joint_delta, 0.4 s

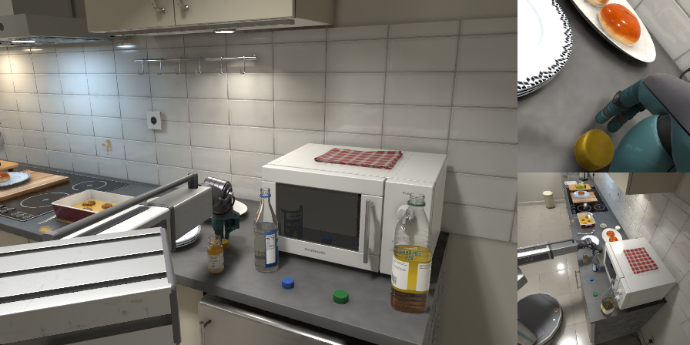R joints 35 86 177 10 -50 -18, 693 -409 21, 0 -1 -100, 93 -37 0, 54, tips 15 13 122, 24 82 123, 6 82 123, -9 31 78, -19 32 70. Torso joints 672. Camera -474 -201 565, 93 -26 -27, -28 -96 -2

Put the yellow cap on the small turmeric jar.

R500497501500503499489t500504500i500492500m500493500r500500500l501501500
